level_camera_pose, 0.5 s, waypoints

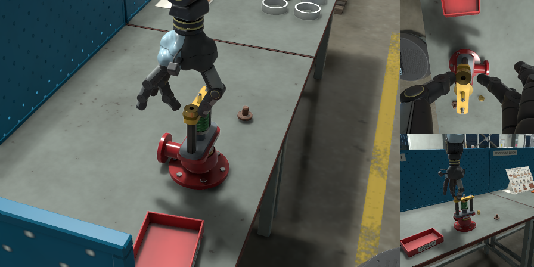R -17 656 959, 0 100 0, -94 0 34, 40, tips 0 -34 176, 30 96 175, 0 29 178, -30 96 176. Camera 881, 1 61 79, 100 -1 0
R496664490500600500406500534040t500500500i500500500m500500500r500500500

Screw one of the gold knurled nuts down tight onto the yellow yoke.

R500664484499600500406500534037t500502499i500512494r500514493
